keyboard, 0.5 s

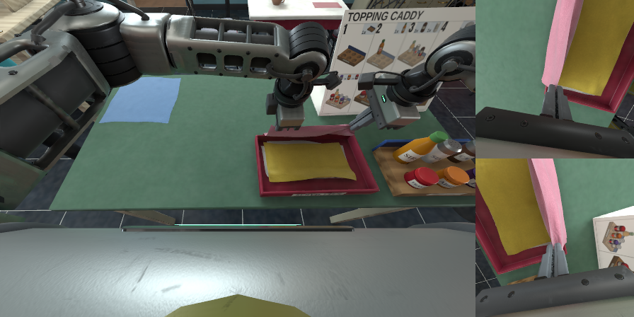R 327 343 288, -7 98 17, -2 -17 99, 2. L 115 342 285, 7 98 17, 1 17 -99, 2. Base. Head 0 62. Camera 462, 0 88 47, 100 0 0

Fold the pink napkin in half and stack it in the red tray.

R> d1 f40 s55 i8 L> d1 f39 s55 i8
